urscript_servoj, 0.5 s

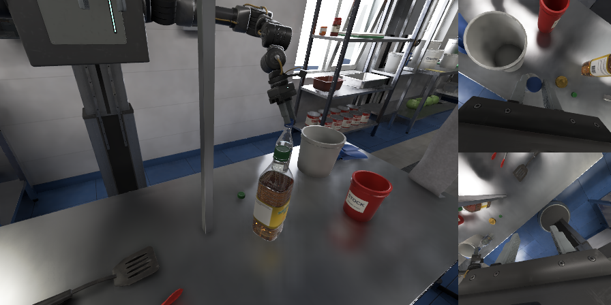R joints 149 -10 -127 89 -38 59 -134, 459 39 542, 0 0 -100, -47 -88 0, 62. L joints 62 79 -72 106 -59 -28 -52, 504 567 227, 47 17 -87, 35 -94 0, 30. Torso joints 847. Camera 1049 5 533, -74 43 -52, 48 88 5
servoj([2.6068, -0.1765, -2.2199, 1.5522, -0.6566, 1.0236, -2.3452]) # right
rq_move(110) # right
servoj([1.0811, 1.3813, -1.2560, 1.8444, -1.0246, -0.4815, -0.9039]) # left
rq_move(184) # left
set_torso([0.847])

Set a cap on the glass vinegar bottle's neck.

servoj([2.6071, -0.1758, -2.2196, 1.5533, -0.6567, 1.0230, -2.3450]) # right
servoj([1.0781, 1.3810, -1.2571, 1.8419, -1.0193, -0.4814, -0.9071]) # left
rq_move(136) # left
